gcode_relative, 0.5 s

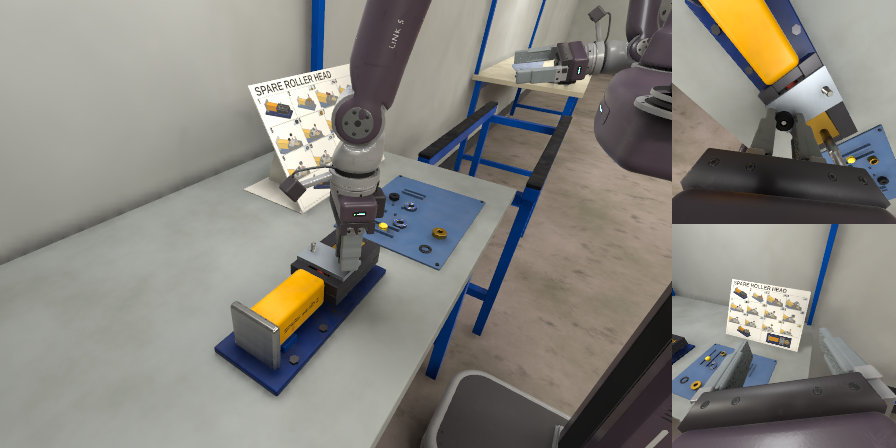R 325 -223 318, 94 26 -22, 31 -92 25, 94. L 401 367 92, 0 0 -100, 69 -72 0, 25. Base. Camera 174 766 448, 45 -71 -54, -82 -56 6

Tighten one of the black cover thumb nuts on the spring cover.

T1 G91 G1 X0.4 Y0.0 Z-0.1
T2 G91 G1 X0.0 Y-0.6 Z-0.7 A0.0 B-0.3 C46.4 S40.3
